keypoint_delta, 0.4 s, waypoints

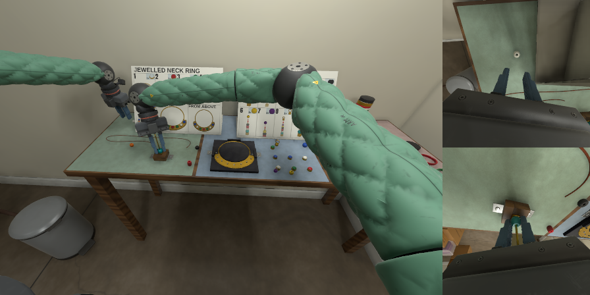R -244 447 498, 17 93 -33, 89 0 45, 20. L -469 427 723, 5 99 11, 94 -1 -34, 30. Head 7 41. Camera 488, 0 66 75, 100 0 0

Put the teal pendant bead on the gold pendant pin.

R500500500507500504493500497 L494508526503498468549497522
